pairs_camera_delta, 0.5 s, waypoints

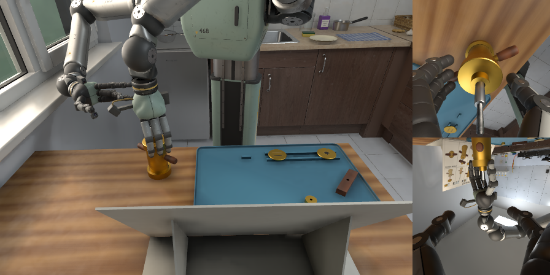R -305 -104 786, 76 33 -55, 64 -43 63, 80, tips 0 -50 145, 23 102 129, 0 48 147, -23 102 129. L -142 7 711, 3 83 56, -41 -50 76, 80, tips 0 48 145, 23 -48 147, 0 -50 146, -23 -49 146. Base. Camera 505, -3 -84 -55

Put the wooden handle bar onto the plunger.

R: position x=+0 y=+0 z=+0 rotation rx=+0.2 ry=+0.2 rz=+0.1 grip=+1 thumb thumb_x=+0 thumb_y=+0 thumb_z=+0 index index_x=+0 index_y=-1 index_z=+1 middle middle_x=+0 middle_y=+0 middle_z=+0 ring ring_x=+0 ring_y=-1 ring_z=+1 | L: position x=-1 y=-24 z=-18 grip=-2 thumb thumb_x=+0 thumb_y=+1 thumb_z=+0 index index_x=+0 index_y=+0 index_z=+0 middle middle_x=+0 middle_y=+2 middle_z=+0 ring ring_x=+0 ring_y=+2 ring_z=+0 | base forward=+0 left=+0 turn_left=+0.0
